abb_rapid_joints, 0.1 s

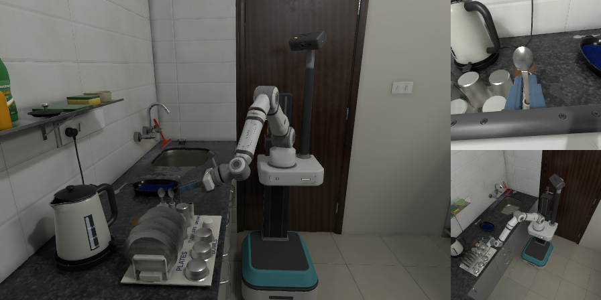R joints 23 47 87 -90 60 130, 624 -445 981, 0 -94 -34, -100 0 0, 9. Torso joints 468. Base. Camera 1587 -224 1419, -96 -6 -29, -6 100 -2
MoveAbsJ [22.7,46.7,86.8,-89.9,60.1,129.6], vmax, fine, tool0;
g_MoveTo 8.6;
Set_torso [467.5];
Set_base [0.0,0.0,0.0];

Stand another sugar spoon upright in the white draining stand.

MoveAbsJ [22.7,46.7,86.8,-89.9,60.0,129.6], vmax, fine, tool0;
g_MoveTo 0.0;
Set_base [-0.1,0.0,0.0];
